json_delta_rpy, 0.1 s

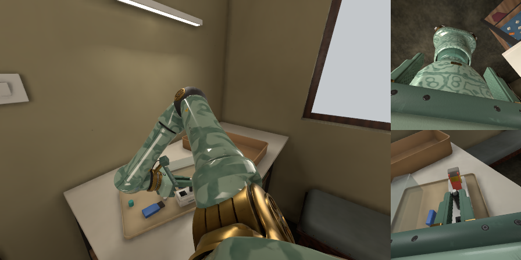R 259 -554 84, -73 -56 -39, -61 79 0, 13. L 325 35 235, -12 -1 -99, 0 -100 1, 110. Base. Head -81 21. Camera 157 -92 470, 15 -92 -36, -99 -16 0

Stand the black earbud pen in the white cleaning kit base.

{"right": {"position": {"x": -0.2, "y": -0.1, "z": -2.8}, "grip": 0.07}}
